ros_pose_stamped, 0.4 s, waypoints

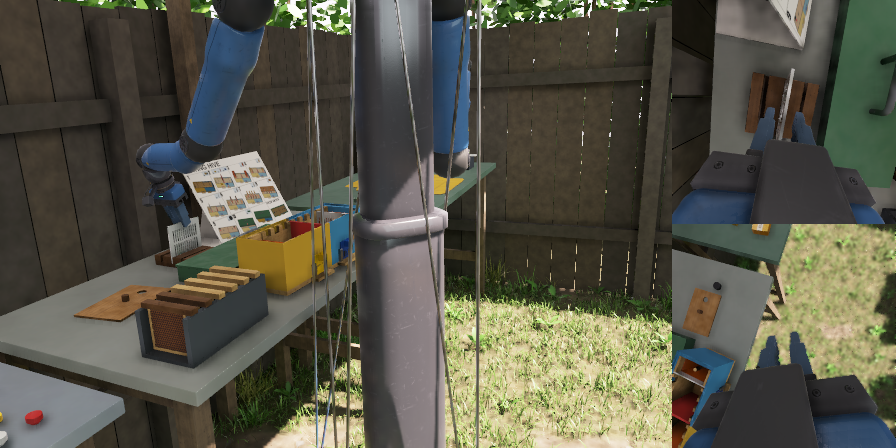R 448 -433 343, 51 -16 -85, -31 -95 0, 19. L 645 368 129, 26 -28 -93, -74 -67 -1, 28. Base. Camera -1021 411 505, 92 -30 -25, -32 -95 -6
right_pose: {position: {x: 0.4483, y: -0.4330, z: 0.3427}, orientation: {x: 0.949, y: -0.152, z: 0.273, w: 0.043}}
right_gripper: {position: 0.0194}
left_pose: {position: {x: 0.6453, y: 0.3681, z: 0.1294}, orientation: {x: 0.897, y: -0.399, z: 0.176, w: 0.075}}
left_gripper: {position: 0.0275}
base: {forward: 0.0000, left: 0.0000, turn_left: 0.000}

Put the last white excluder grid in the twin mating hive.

right_pose: {position: {x: 0.4481, y: -0.4331, z: 0.3427}, orientation: {x: 0.949, y: -0.152, z: 0.273, w: 0.043}}
left_pose: {position: {x: 0.6453, y: 0.3683, z: 0.1301}, orientation: {x: 0.897, y: -0.399, z: 0.176, w: 0.074}}
left_gripper: {position: 0.0000}
base: {forward: -0.0002, left: 0.0000, turn_left: 0.000}
